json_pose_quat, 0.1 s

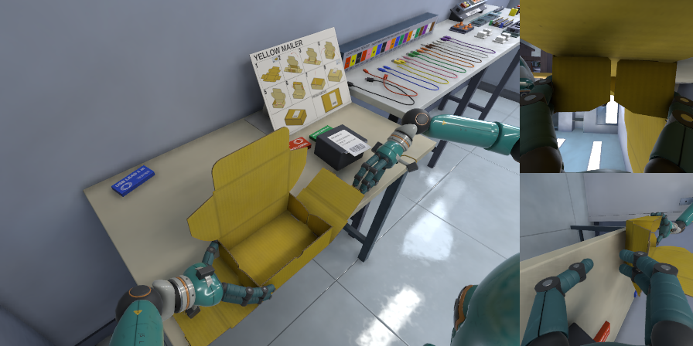R 496 -119 850, -5 83 -56, -4 56 83, 37, tips 0 -28 145, 12 26 147, -12 26 146. L 489 277 847, 4 -90 -43, 100 4 0, 126, tips 0 89 135, 12 -73 146, -12 -74 144. Base. Camera 201 453 1444, 58 -44 -68, -60 -80 0
{"right": {"position": [0.496, -0.119, 0.850], "rotation": [0.013, 0.030, -0.883, -0.467], "gripper": 0.037, "thumb": [0.000, -0.028, 0.145], "index": [0.012, 0.026, 0.147], "middle": [-0.012, 0.026, 0.146]}, "left": {"position": [0.489, 0.277, 0.847], "rotation": [0.385, 0.586, 0.611, -0.368], "gripper": 0.126, "thumb": [0.000, 0.089, 0.135], "index": [0.012, -0.073, 0.146], "middle": [-0.012, -0.074, 0.144]}, "base": [0.000, 0.000, 0.000]}

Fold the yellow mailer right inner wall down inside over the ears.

{"right": {"position": [0.499, -0.102, 0.848], "rotation": [0.015, 0.034, -0.883, -0.467], "gripper": 0.036, "thumb": [0.000, -0.027, 0.146], "index": [0.012, 0.026, 0.146]}, "left": {"rotation": [0.385, 0.587, 0.611, -0.367], "thumb": [0.000, 0.071, 0.144], "index": [0.012, -0.050, 0.152], "middle": [-0.012, -0.063, 0.148]}}
